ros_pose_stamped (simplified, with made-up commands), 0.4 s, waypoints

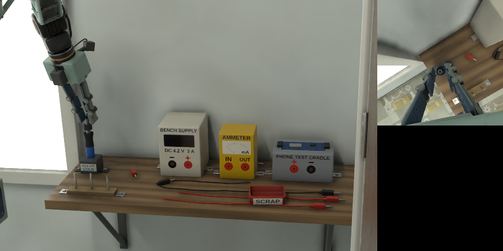R 670 18 162, 34 -8 -94, -20 -98 1, 26. Base. Camera -754 -712 664, 90 28 -33, 29 -96 -4
pose: {position: {x: 0.6696, y: 0.0177, z: 0.1618}, orientation: {x: 0.979, y: -0.100, z: 0.175, w: 0.024}}
gripper: {position: 0.0262}
base: {forward: 0.0000, left: 0.0000, turn_left: 0.000}

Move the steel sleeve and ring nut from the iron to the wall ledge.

pose: {position: {x: 0.6663, y: 0.0204, z: 0.1626}, orientation: {x: 0.950, y: -0.105, z: 0.293, w: 0.036}}
gripper: {position: 0.0257}
base: {forward: -0.0001, left: 0.0000, turn_left: 0.000}
